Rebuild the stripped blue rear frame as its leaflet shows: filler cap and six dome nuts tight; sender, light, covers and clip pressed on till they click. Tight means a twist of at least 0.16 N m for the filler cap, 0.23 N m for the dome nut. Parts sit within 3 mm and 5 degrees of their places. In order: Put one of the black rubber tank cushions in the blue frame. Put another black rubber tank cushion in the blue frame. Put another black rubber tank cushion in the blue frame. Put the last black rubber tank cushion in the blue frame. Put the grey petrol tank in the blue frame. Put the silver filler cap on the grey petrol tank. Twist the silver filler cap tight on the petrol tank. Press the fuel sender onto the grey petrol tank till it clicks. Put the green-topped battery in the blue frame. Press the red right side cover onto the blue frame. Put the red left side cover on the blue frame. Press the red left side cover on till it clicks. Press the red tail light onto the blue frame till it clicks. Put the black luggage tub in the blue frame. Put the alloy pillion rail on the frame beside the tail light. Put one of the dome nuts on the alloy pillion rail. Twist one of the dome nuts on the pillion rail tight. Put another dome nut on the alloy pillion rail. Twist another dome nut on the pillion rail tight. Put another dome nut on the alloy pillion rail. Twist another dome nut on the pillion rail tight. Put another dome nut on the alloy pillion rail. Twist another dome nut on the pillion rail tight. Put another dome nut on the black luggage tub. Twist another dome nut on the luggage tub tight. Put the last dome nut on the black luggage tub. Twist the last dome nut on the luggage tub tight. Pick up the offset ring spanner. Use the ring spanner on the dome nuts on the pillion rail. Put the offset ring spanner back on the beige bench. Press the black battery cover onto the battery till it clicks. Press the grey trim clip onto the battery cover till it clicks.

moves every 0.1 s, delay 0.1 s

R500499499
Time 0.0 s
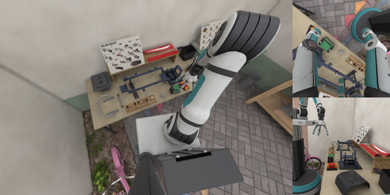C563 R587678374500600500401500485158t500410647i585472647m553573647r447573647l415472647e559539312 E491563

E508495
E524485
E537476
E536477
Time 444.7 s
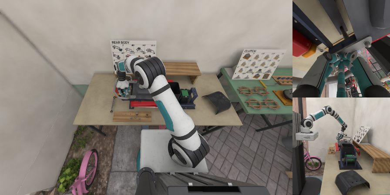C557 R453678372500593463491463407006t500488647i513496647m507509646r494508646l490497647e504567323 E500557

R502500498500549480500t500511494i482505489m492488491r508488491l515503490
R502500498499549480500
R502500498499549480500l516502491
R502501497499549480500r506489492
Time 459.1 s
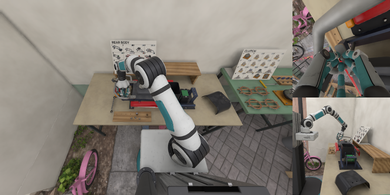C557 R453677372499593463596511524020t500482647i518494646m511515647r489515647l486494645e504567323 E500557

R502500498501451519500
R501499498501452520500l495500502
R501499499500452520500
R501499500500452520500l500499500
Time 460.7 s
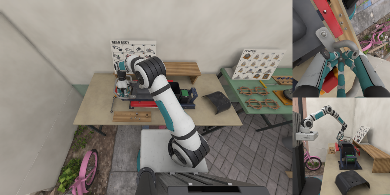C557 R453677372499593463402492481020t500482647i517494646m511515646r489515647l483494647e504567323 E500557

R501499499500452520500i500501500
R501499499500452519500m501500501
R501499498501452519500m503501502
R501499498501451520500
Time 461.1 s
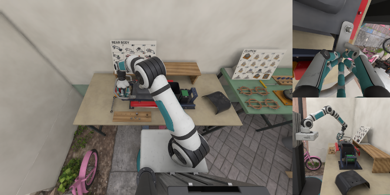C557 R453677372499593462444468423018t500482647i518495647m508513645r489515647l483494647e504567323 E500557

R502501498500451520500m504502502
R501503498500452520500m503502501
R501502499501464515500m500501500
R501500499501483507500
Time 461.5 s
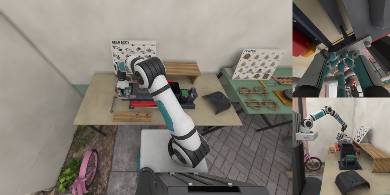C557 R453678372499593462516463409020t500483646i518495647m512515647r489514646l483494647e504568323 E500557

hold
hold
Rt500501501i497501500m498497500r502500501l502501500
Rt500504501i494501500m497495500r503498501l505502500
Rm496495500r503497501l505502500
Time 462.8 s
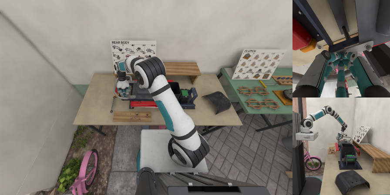C557 R453678372499593463524464410007t500485646i513496647m506508648r495507651l489496647e504567323 E500557

R501500500500523491500r509487488
R501501500500541484500i484504490m491486490r509488490l516504490
R501501500500548481500l516502491
R502501500500549480500i486502492m490487490r508488491
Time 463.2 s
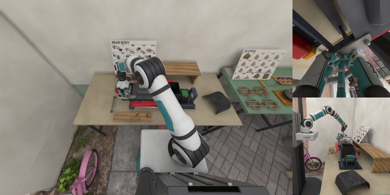C557 R453678372499593463491463408005t500486646i511498646m506507647r495507647l490498646e504568324 E500557

R502501499500549480500
R502501499499549480500
R503501499499549480500i485503491m488487489r506488492l516501491
R503501498499549480500
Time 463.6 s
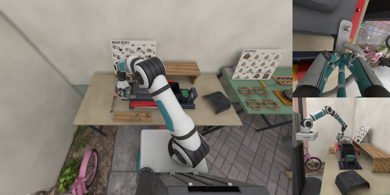C557 R453678372499593463424475440005t500487645i512497646m507507647r497507646l490498646e504568324 E500557

R503501498500549480500r505489493l517500491
R503501498499549479500
R503501497499549480500i484505490m488487489r504489494l517500490
R503501497499549480500t500505497i487505492m491490492r502492496l514500492
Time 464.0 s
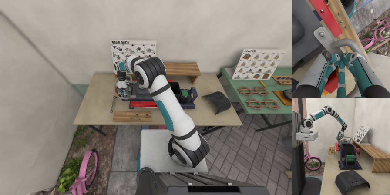C557 R453678373499593463401505515002t500489644i511496646m505507647r497506646l491498647e504568323 E500557

R503501496499549480500
R502502496499549480500t500502499i493502496m494494496r500496499l510499495
R502503496499549480500m497494496r501498499l509501495
R502504495499549480500i495501498r504496497l507503496
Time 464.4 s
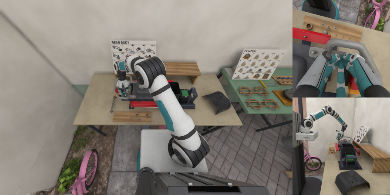C557 R453677373499593464432526569000t500489644i509498645m503506646r495504645l492496646e504567323 E500557

R502504495499549480500t500501500
R501503495499549480500
R501504495499549480500i494502497
R501504495499549481500
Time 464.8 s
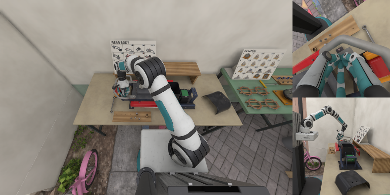C557 R453677373499593463513536592002t500488645i509496645m505508647r495505646l491496647e504568323 E500557

R500503495499549481500t500501500i498501499m497495497r503498498l505503497
R500503496499549481500t500502499i496502497m494493495r505495496l508505495
R500504496499549480500l508503495
R500504496499549480500i496502498l509502495
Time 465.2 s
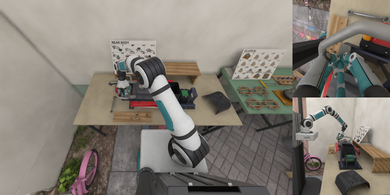C557 R453677373499593463578524558003t500489645i508496644m506508647r494505646l490497647e504568324 E500557

R500503496500549480500
R500503496500549480500l509503495
R500504497500549481500
R500504497499549481500
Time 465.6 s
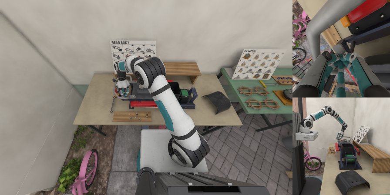C557 R453677373500593463600500500005t500488645i508497644m506508647r494507646l490497647e504568324 E500557

R500504497499549480500
R501504497500539484500
R501503497500519492500
hold
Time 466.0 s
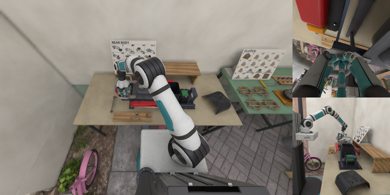C557 R453677373499593463576476439005t500488645i508496645m506507647r496509647l490497647e504568324 E500557

hold
R501499499t500501499i498502499m496496497r502494497l506502497
Ri499503499r502494497
Rl505502497
Rl505502497
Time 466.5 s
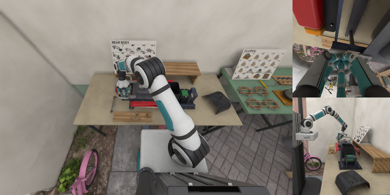C557 R453677373500593462573474436006t500487646i509496645m507508647r495508647l490497647e504568324 E500557

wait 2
R501502498501503499500m495495497
R501503497501505498500
R501503497i499502499
Rr501495497
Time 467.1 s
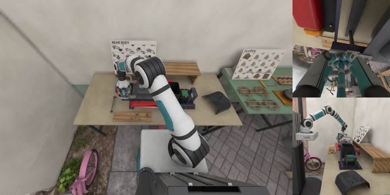C557 R453677373499593463570474434006t500487645i509496645m507508647r495508647l490496647e504567323 E500557

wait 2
Rm497495496
Rt500501500i500502500m498496497r500495498l504502498
R501501498t500499500i504501501m501500498r496499499l499500499
R501500498t500496500i508500501m504505499r493504500l494499499
R501499498t500495501i509499502m506507500r491506501l493498500
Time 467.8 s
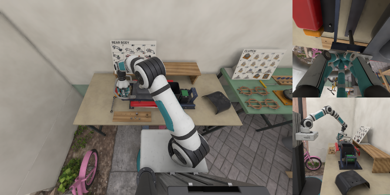C557 R453677373500593463570474433010t500485646i512496645m508509646r492509646l488496646e504567323 E500557

R501497498500499501500
Ri503499501m503503501r497504501
R501497498500490504500m500501500r498505501
R501498498500472511500
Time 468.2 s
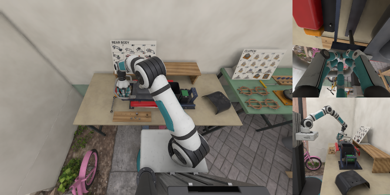C557 R453677372499593463574475437020t500481647i518495647m512514647r489511645l483494647e504567323 E500557

R501499498500457517500r499506502
R501499499500451520500r500505502
R501499499500450520500t500501500i499500500r501502501
R501499499501450520500r500499500
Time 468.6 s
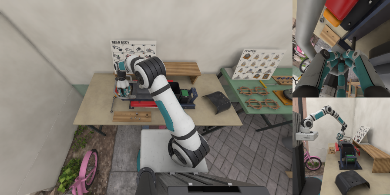C557 R453677372500593463600500499022t500481647i518495647m512514646r489517647l484494646e504567323 E500557

R501499499500449521500m499500500r500498499
R501499498500449521500r501498499l497501501
R501500498500450520500
R501499499501450520500l497500501
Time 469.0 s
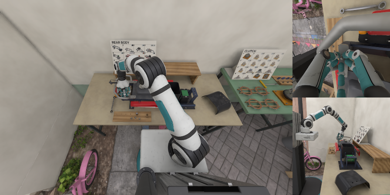C557 R453677372499593463577524559020t500482647i517495647m511514646r489515646l484495646e504567323 E500557

R501499499500449520500l499500500
R501500499500450520500
R501502499500452520500
R501502499500466514500
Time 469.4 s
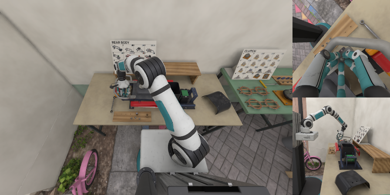C557 R453677372500593463508537593020t500482647i517495647m511514646r490515646l482495647e504567323 E500557

R501500499500485506500
R501499499
hold
Rt500501500i499500500l501500500
Rt500504500i496501500m498497500r502497500l504501500
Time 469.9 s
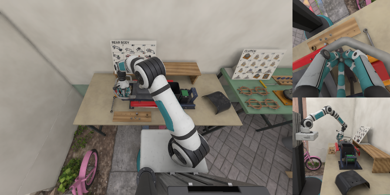C557 R453678372499593463485537592020t500482647i517495647m511514646r490515646l482495647e504567323 E500557

Rt500505500i495501500m497497500r502496500l505501500
Rt500505500i495501500m497496500r502496500l505501500
Rt500505500i495501500m497496500r503496500l505501500
Rt500505500i495502500m497496500r503496500l505502500
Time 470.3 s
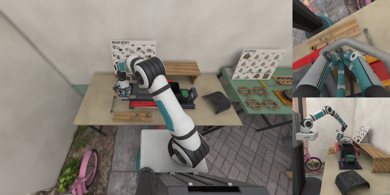C557 R453678372499593463485537592011t500488647i513496647m508511647r491512647l487496647e504567323 E500557

R501499499t500506500i494502500m500500499r500500499l506502500
Rt500501499i493502501m500500499r500501499l501500499
Rt500505496i494502495m495494496r505494496l507502495
Rt500509494i488504491m492488493r509488493l512503492
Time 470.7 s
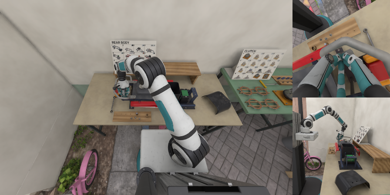C557 R453677372499593463485537592010t500489648i510497650m508511647r491512647l489497648e504567323 E500557

Rt500512493i484506487m489485490r511484490l516505490
R501500499500514494500t500510494i486506490m491489492r509487492l513505492
R501501499500534487500i487506491m492491494r508489493l511505493
R501502498500546482500t500506497i492505495m495496498r504495497l506502497
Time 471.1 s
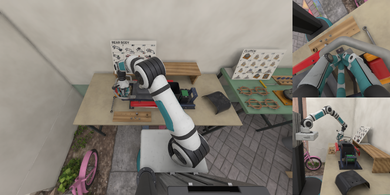C557 R453677373500593463500537593004t500491646i509496647m507507646r494509646l491497646e504568323 E500557

R501503498500549480500m494497497l507502496
R501504498500549480500i493503495m495496496r501495498
R501504497500549480500r502495497l508500496
R501503497500541484500l508499497
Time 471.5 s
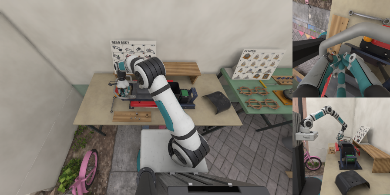C557 R453677373500593463569527567002t500491646i509498647m506507645r496508645l491499646e504568324 E500557

R501503497500522491500t500506497i494502497l507499497
hold
Ri493503496m495495497
Rl508501496
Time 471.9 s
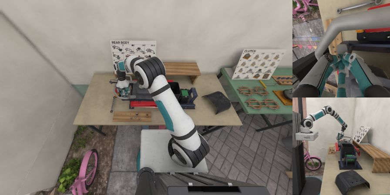C557 R453677373500593463587518545006t500489647i509497647m507508646r494509646l490498646e504567323 E500557

Rt500503498i496502498m497498499r501497499l504500498
R502502497t500500499i500501500m500501500r499500500l501499500
R502501497t500498499i503499500m502503500r497502500l498498500
Rt500498499m502504500l497498500
R501500498500499501500t500498500i503499500r498503500
Rt500498500i503499500m501503501r498502500l498499500
Rt500496500i506498500m503505500r497504500l495498500
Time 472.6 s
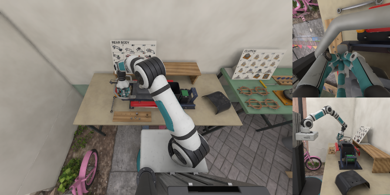C557 R453677372500593463587518546012t500486647i512496647m509511646r492512646l488496646e504567323 E500557

R501499499500501500500i505499500
R501500499i503499500m501502500r499501500
Rt500499500r499500501
Rl496499502
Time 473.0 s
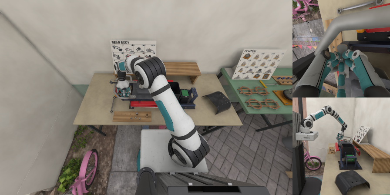C557 R453678372499593463587519545020t500483647i517495646m511515646r490515646l485495645e504567323 E500557

hold
Rl495498502
Rt500504500i498501500m499498500r502497500l501500501
Rt500505500i496501501m497497501r504496500l503501501
Rt500505499i496501500m497497500r504495499l504501500
R501499499500501500500t500505500i495502500m497496500r504495500l505501500
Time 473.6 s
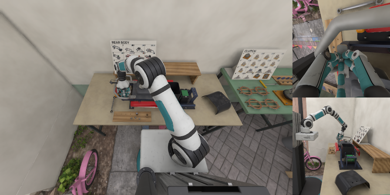C557 R453678372499593463587519545015t500485647i516495647m510514647r491513647l486496647e504567323 E500557

Rt500505500i494502500m497495500r503495500l505501500
R501499499500500500500t500505500m500499500r500499500l505502500
Rt500500499i499500499m500500499l508502501
Rt500504497i494502496m496495496r504494496l506502497
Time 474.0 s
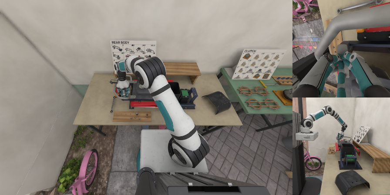C557 R453678372499593463588519544009t500489648i512496648m508511648r493510648l489496648e504567323 E500557

Rt500508495i488504493m492489493r508488493l511503492
Rt500511494i483505490m489485491r511485490l515505487
R501500499500509496500t500509496i487505493m492489494r509490494l512504491
R501501499500528489500i487505492m492489493r509491493l513505491
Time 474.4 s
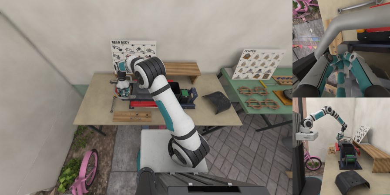C557 R453678372499593463588519545005t500490646i511496647m508510647r493507647l491497648e504567323 E500557

R501501499500543483500t500510495i486506492m490489492r510490492l514505491
R501501499500549480500t500511493i485508490m489487490r511487490l516505489
R501502499500541483500i484510489m487487489l517503489
R502502498500522491500i485511490r508484490l517501490
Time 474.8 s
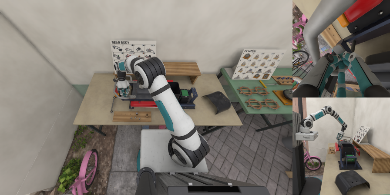C557 R453677373500593463599495486004t500492646i510494647m508508647r496510647l491499646e504568324 E500557

Rt500506497i491510493m492494495r503487493l510498495
R502503498t500504498i493509495m496497498r502489495l507497497
R502503498500501500500m496495497r502489494l507497497
Ri491506495
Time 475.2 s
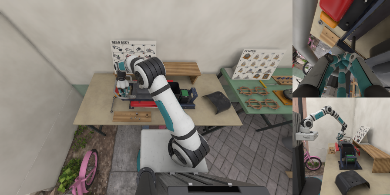C557 R453677373500593463596490475003t500491646i511497647m506507645r496510648l492499646e504568324 E500557

Ri490504495r505490494
Rt500503498i496502497m498498498r503495497l505499498
R501502498t500501500i501500500m501500500r500499500l501500500
R501501498500499500500t500499500i502500500m501501500r500501500l500500499
R501500498i502500500r499501500l499500500
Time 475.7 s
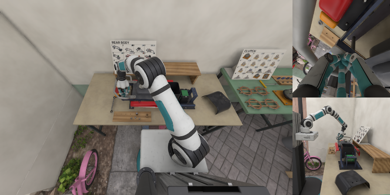C557 R453677373499593463596490474004t500490647i511498647m506507645r495510648l491498646e504567324 E500557

Rt500499500m501501500l499499500
R502500498500499500500t500499500i502499500m501502500r499501500l499499500
Rt500495499i504498500m503505500r497503499l496498499
R501501498500501500500t500491499i507497500m504508501r496504499l492497500
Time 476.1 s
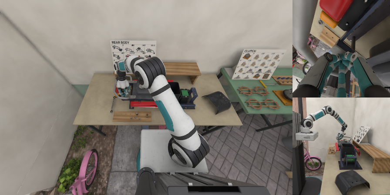C557 R453677372500593463596490475007t500489647i513498647m507508645r494512648l489497646e504567323 E500557

Rt500491500i504498500m503506501
R501500499500501500500t500496500i501498500m502503501r497502499l496498501
Rt500500501
Rt500502500
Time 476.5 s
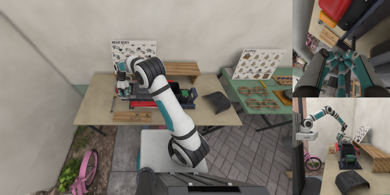C557 R453678372500593463596490474021t500480646i517496646m510514646r490515647l483495646e504568323 E500557

Ri500499500r500499500
R501497499t500499500i502498500m500501500r499500500
R501495499t500499500
R501493499i501500500
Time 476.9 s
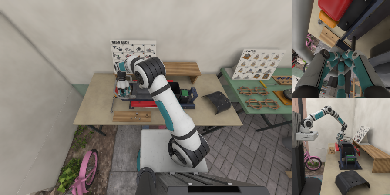C557 R453678372500593463596490474021t500482646i517494646m511514646r489515646l482494646e504567323 E500557

R501492499
R501493499
hold
R501498499
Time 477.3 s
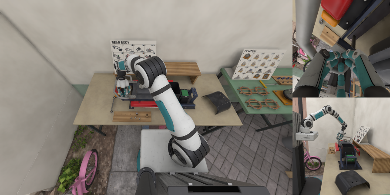C557 R453675372499593463596490474022t500481646i518494646m511515646r488515646l482494646e505566323 E500557

hold
hold
R502485501501497501500
R503472502502492503500
R505465498504485506500
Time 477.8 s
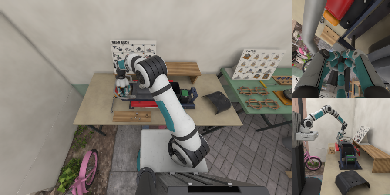C557 R453671373500593464597491477022t500481646i518494646m511515646r488515646l482494646e505565322 E500557

R507466491505478508500
R508472482507470510500
R509482474508466510500
R510491469508464510500
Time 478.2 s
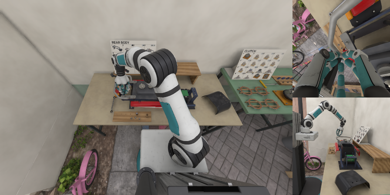C557 R456658367500596473598506520022t500481646i518494646m511515646r488515646l482494646e511551311 E500557

R510497468508463509500
R510499467508463507500
R510499467508463506500
R510502468508464505500
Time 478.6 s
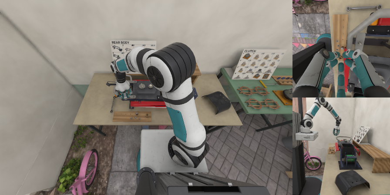C557 R460658355500599484577510563022t500481646i518494646m511515646r488515646l482494646e515543301 E500557

R509508469507466504500
R508519474506471503500
R506531480505477502500
R505545485504483501500
